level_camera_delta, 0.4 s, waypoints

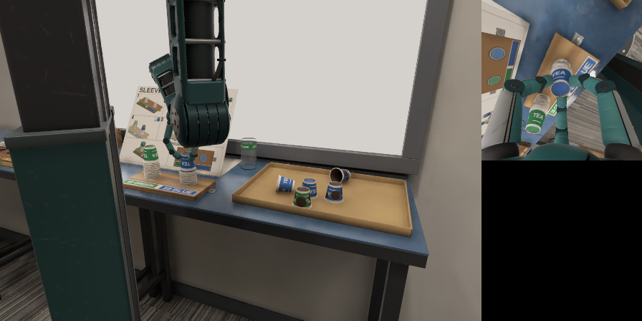R -154 252 832, -2 100 2, -40 1 -92, 31, tips 0 -25 152, 20 11 152, -21 12 152. Base. Camera 356, 0 31 95, 100 1 0

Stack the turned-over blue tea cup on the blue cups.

R500504500500500500504t500497500i503501500m498501500 B500500500
